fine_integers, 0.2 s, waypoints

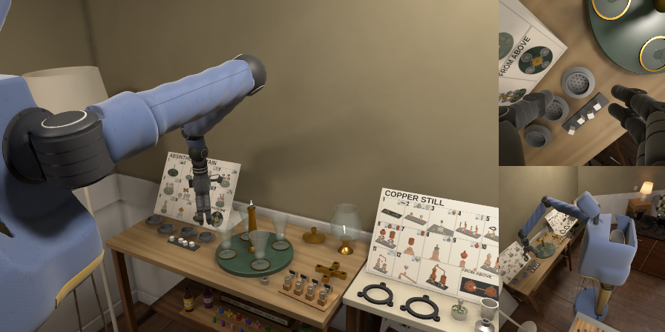R 810 -100 120, -2 -1 -100, -88 -47 2, 83, tips 0 -54 176, 15 52 178, -15 52 178. Base. Camera -539 -864 891, 87 36 -35, 36 -93 -6
80984,-10037,12000,26764,-16149,-187,8329,0,-5354,17643,1517,5243,17775,-1517,5207,17814,0,0,0

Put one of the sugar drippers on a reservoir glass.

81481,-9540,6607,28310,-13475,-21,8433,0,-5432,17635,1517,5277,17777,-1517,5314,17809,0,22,6
